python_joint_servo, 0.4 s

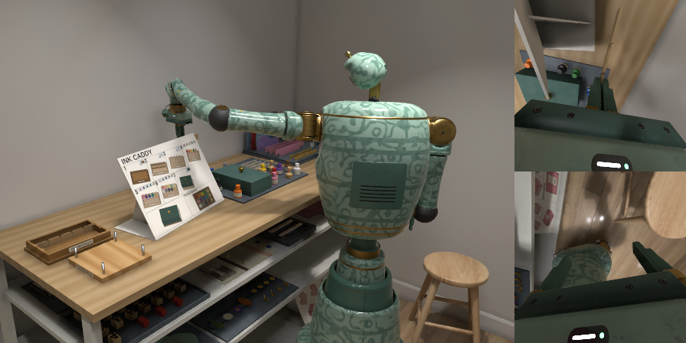R joints 1 -2 -3 104 38 -119 43, 351 -215 656, 0 0 -100, 0 -100 0, 110. L joints 81 105 -59 63 138 -129 -29, 231 747 1067, 5 -3 -100, 59 81 0, 2. Torso joints 297. Base. Camera -1620 328 1573, 94 5 -32, 6 -100 2
right.servo_j([0.020, -0.028, -0.060, 1.812, 0.666, -2.072, 0.753])
right.gripper.move(0.110)
left.servo_j([1.412, 1.830, -1.034, 1.106, 2.407, -2.256, -0.508])
left.gripper.move(0.002)
torso.move(0.297)
base.move(0.000, 0.000, 0.000)

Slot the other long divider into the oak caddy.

left.servo_j([1.419, 1.876, -1.049, 1.044, 2.408, -2.267, -0.606])
left.gripper.move(0.000)
